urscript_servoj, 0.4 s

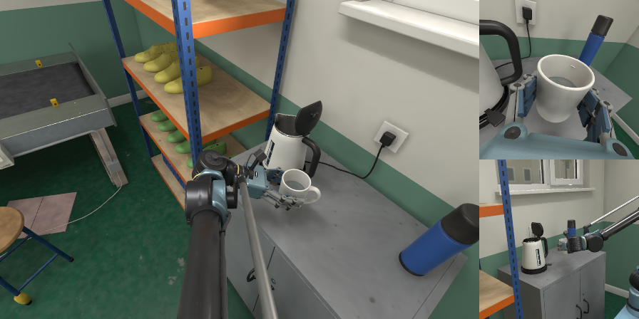R joints -57 -4 114 -71 93 -89, 704 252 143, 76 -55 -34, -58 -81 1, 76. Camera 302 12 704, 44 54 -71, 80 -60 5
servoj([-0.9979, -0.0768, 1.9923, -1.2328, 1.6193, -1.5523])
rq_move(94)

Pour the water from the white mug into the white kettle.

servoj([-1.1140, 0.0098, 1.8767, -1.2353, 1.6817, -1.5257])
rq_move(117)
